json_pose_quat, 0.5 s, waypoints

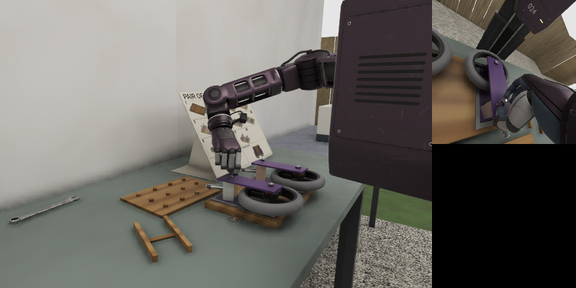R 433 -49 79, 0 1 -100, -92 40 1, 11, tips 15 23 91, 14 56 91, 5 37 62, -8 34 55, -18 33 50. Base. Camera -88 435 307, 75 -63 -21, -64 -77 1
{"arm": {"position": [0.433, -0.049, 0.079], "rotation": [0.003, -0.549, 0.836, 0.006], "gripper": 0.011, "thumb": [0.015, 0.023, 0.091], "index": [0.014, 0.056, 0.091], "middle": [0.005, 0.037, 0.062], "ring": [-0.008, 0.034, 0.055], "little": [-0.018, 0.033, 0.050]}, "base": [0.000, 0.000, 0.000]}

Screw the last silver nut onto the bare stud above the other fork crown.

{"arm": {"position": [0.434, -0.050, 0.079], "rotation": [-0.003, -0.609, 0.793, -0.002], "thumb": [0.015, 0.022, 0.091], "index": [0.015, 0.055, 0.091], "middle": [0.005, 0.037, 0.063], "little": [-0.017, 0.032, 0.049]}}
